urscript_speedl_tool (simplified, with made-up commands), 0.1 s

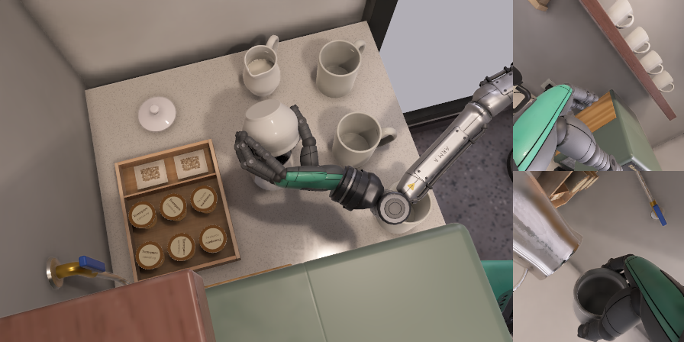R -11 695 302, -45 -23 86, -89 5 -45, 79, tips 16 1 125, 21 93 125, 4 96 125, -12 91 121, -27 89 109. L 365 401 -363, -60 2 80, 80 -1 60, 96, tips 15 12 123, 21 -106 124, 4 -106 125, -13 -107 122, -28 -104 102. Camera 889, -4 95 31, 100 5 0

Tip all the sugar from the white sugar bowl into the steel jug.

right: speedl(in_tool([0.008, 0.006, 0.026, 0.12, 0.62, 0.10]), a=5)
right: rq_move(86)
right: set_thumb([0.000, 0.000, 0.000])
right: set_index([0.000, 0.000, 0.000])
right: set_middle([0.000, 0.000, 0.000])
right: set_ring([0.000, 0.000, 0.000])
right: set_little([0.000, 0.000, 0.000])
left: speedl(in_tool([0.000, 0.000, 0.000, 0.00, 0.00, 0.00]), a=5)
left: rq_move(0)
left: set_thumb([0.000, 0.000, 0.000])
left: set_index([0.000, 0.000, 0.000])
left: set_middle([0.000, 0.000, 0.000])
left: set_ring([0.000, 0.000, 0.000])
left: set_little([0.000, 0.000, 0.000])
